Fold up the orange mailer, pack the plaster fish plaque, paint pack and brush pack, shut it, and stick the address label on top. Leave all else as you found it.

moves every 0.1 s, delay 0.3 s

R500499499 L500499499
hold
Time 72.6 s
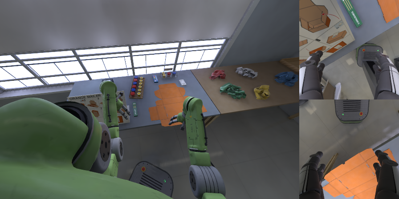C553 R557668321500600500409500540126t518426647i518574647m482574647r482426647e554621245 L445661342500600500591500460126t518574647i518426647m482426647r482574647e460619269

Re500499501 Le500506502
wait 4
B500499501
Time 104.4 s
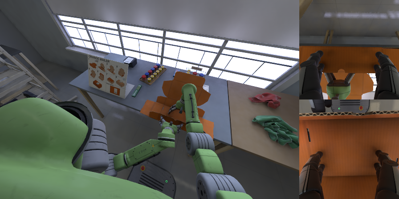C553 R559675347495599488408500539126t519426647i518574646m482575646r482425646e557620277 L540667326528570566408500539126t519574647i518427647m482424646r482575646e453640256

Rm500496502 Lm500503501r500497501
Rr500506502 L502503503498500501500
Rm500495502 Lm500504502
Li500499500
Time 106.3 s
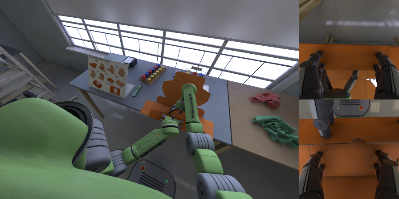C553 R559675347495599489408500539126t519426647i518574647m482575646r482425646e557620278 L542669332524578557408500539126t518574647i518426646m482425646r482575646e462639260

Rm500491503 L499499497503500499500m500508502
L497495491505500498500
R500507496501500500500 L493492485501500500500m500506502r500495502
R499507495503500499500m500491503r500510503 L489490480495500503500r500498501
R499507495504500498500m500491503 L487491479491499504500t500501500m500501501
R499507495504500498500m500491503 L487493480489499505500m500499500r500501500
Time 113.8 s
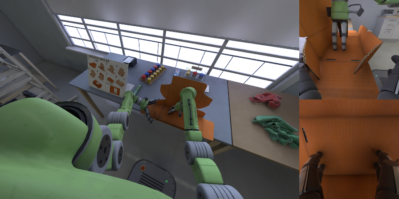C553 R559675345500600500408500539126t519426647i518574646m482574646r482426646e555625269 L517671349589528464462501407126t519600627i518399630m482397629r482603628e462620302

Ri500497502 L494500520
L492500535499502500500
Rt500504501 L499500540499504499500i500498499
L508500538500505499500
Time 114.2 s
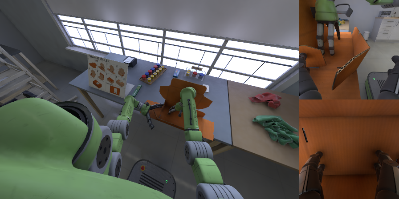C553 R559675346500600500408500539126t518426647i518574646m482574647r482426646e555625270 L520671340589526463461501408126t518601627i518399629m482397629r482603628e463621294

Ri500497501r500503501 L513499529500505500500
Rt500503501 L515498518500505501500i500501500
Rm500497501 L514500509501505501500
Ri500497501 L511500505501504501500
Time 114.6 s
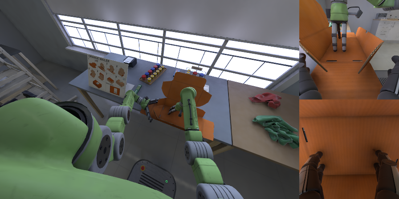C553 R559675345500600500408500539126t519426646i518574647m482574647r482426646e555625269 L519671355588524458457500410126t518601627i518397628m482397629r482603628e463617315

L509499503501504501500
L509499497500504501500
Ri500497501 L508499487500505500500
L504501478
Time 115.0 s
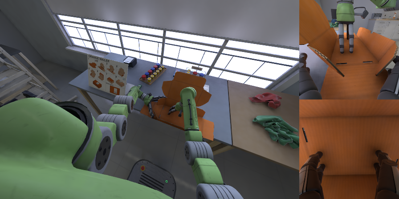C553 R559675345500600500408500539126t519426646i518574647m482574647r482426646e555625269 L524671360584524451450500413126t518601627i518400630m482397629r482603628e467613327

L499500475500500500500
Rt499504501 L500500477500494500500
L506499485499487499500i500498498
L509498494499486498500t500495504i500499500m500506504r500494504
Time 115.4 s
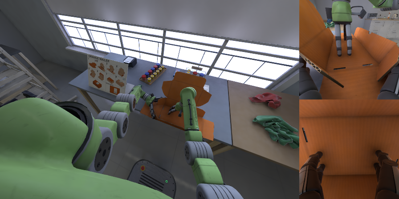C553 R559675345500600500408500539126t519426646i518574647m482574646r482426646e555625269 L526671356581524447445500417126t518601627i518400630m482397629r482603628e469611327

L507499504499491498500i500500501
L503499508500496499500i500501500r500495503
Rr500503502 L501499506t500499500i500504503
Rt500504502 Lt500495503i500510507m500508506r500491506
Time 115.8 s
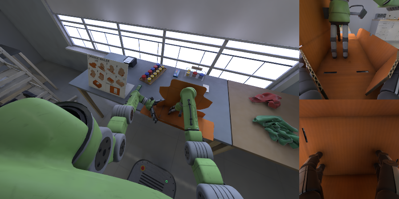C553 R559675345500600501408500539126t518426646i518574647m482574646r482426646e555625269 L528671351588523459458500409126t518600628i518398629m482399630r482601629e467616311

Lt500490506i500517511m500516510r500484510
Rm500496501 Lt500489507i500517511m500517510r500483510
Rt501504502 Lt500487508i500518509m500519508r500479509
Ri500497501 Lt500493505i500508503m500512504r500485506
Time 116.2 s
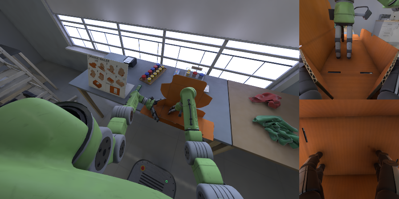C553 R559675345500600500408500539126t518426646i518574647m482574646r482426647e555625269 L529671353590522462461500408126t518597630i518401631m482405634r482595634e467617311

Rr500504501 Lt500498502i500498498m500507502r500489504
Lt500500501i500495496m500504501r500493503
L502500500t500501499i500495497m500502501r500495503
Rm500497502 Li500499500m500501501r500497502
